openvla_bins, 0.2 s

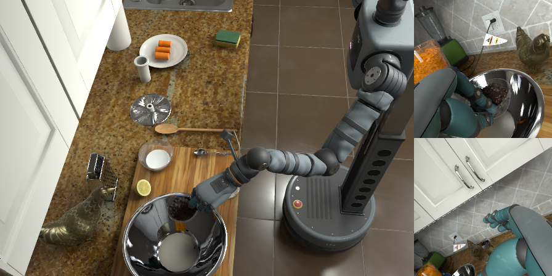R 249 -445 1131, -38 87 -31, -93 -35 14, 96, tips 15 -12 123, 21 106 124, 4 106 125, -13 107 122, -28 104 102. L -32 175 1179, -39 52 76, 74 -31 60, 0, tips 14 -36 125, 26 -47 125, 7 -51 126, -10 -43 56, -22 -42 51. Camera 2169, -4 -57 -82

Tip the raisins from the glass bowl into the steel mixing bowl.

128 128 128 128 128 128 255 128 128 128 128 128 128 128 128 128 128 128 128 128 128 128 145 157 110 127 133 143 0 128 128 128 128 128 128 128 128 128 128 128 128 128 128 128
